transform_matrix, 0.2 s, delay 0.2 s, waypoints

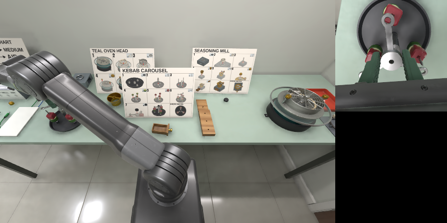R 437 616 1015, -1 0 -100, 88 47 0, 35. Base. Head 0 50. Camera -92 4 1577, 64 0 -77, 0 -100 0
matrix: -0.471 0.882 -0.006 0.437 0.882 0.471 0.001 0.616 0.004 -0.005 -1.000 1.015; gripper: 0.035
base: 0.000 0.000 0.000
head: -0.001 0.873

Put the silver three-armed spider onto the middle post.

matrix: -0.468 0.883 -0.005 0.441 0.883 0.468 0.004 0.616 0.006 -0.002 -1.000 1.010; gripper: 0.000
base: 0.000 -0.001 0.000
